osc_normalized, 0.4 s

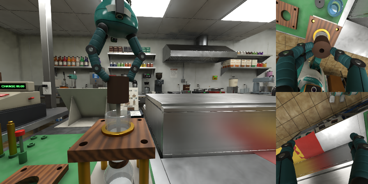R 377 -321 360, 0 0 -100, 0 100 0, 126, tips 0 -75 146, 12 74 147, -12 74 147. L 376 139 306, 0 0 -100, 61 -79 0, 37, tips 0 27 145, 12 -27 146, -12 -27 146. Base. Head 19 4. Camera 195 30 282, 94 33 -7, 33 -95 0

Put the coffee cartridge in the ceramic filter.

[0.000, 0.000, 0.000, 0.000, 0.000, 0.000, -1.00, 0.000, 0.000, 0.000, 0.000, 0.000, 0.000, 0.000, 0.000, 0.000, 0.001, 0.000, -0.065, 0.000, 0.000, 0.000, 0.64, 0.000, 0.000, 0.000, 0.000, 0.000, 0.000, 0.000, 0.000, 0.000, 0.000, 0.000, 0.000, 0.000, 0.000]
